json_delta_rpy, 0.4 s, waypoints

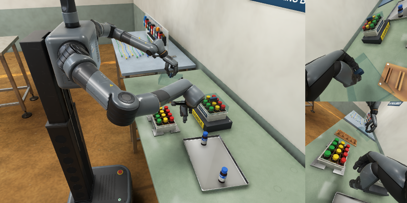R 549 -156 133, -1 0 -100, 13 99 0, 34, tips 17 22 124, 26 72 125, 6 72 125, -13 40 66. L 565 298 153, 0 0 -100, -92 38 0, 8, tips 16 -33 123, 24 -57 124, 6 -57 124, -13 -42 57. Base. Camera 298 -980 797, 9 83 -56, 99 -11 -1

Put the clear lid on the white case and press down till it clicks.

{"right": {"position": {"x": 0.0, "y": -0.1, "z": 0.0}, "thumb": {"thumb_x": 0.1, "thumb_y": 0.2, "thumb_z": 0.0}, "index": {"index_x": -0.4, "index_y": 0.1, "index_z": 0.0}, "middle": {"middle_x": 0.0, "middle_y": 0.1, "middle_z": 0.0}, "ring": {"ring_x": -0.2, "ring_y": 0.1, "ring_z": -0.2}}, "left": {"position": {"x": -46.0, "y": -146.0, "z": 9.8}, "rotation": {"roll": -0.4, "pitch": 0.0, "yaw": -25.1}, "grip": 0.00, "thumb": {"thumb_x": 3.9, "thumb_y": -28.7, "thumb_z": -13.1}, "index": {"index_x": -0.9, "index_y": 15.2, "index_z": -6.8}, "middle": {"middle_x": 0.0, "middle_y": 15.4, "middle_z": -8.0}, "ring": {"ring_x": 0.2, "ring_y": 0.8, "ring_z": 0.4}}}
